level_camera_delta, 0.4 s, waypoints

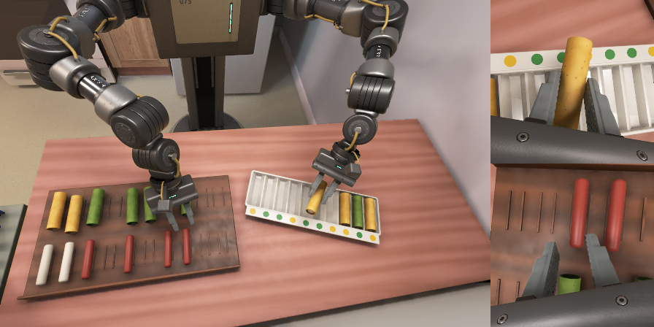R -96 646 181, 22 87 -45, -90 1 -43, 31. L 263 611 254, -28 82 -51, -88 -1 47, 27. Base. Camera 725, 9 87 49, 99 -10 0

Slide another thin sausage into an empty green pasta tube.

R505511486500534500500 L578495498501468500497 B500500500
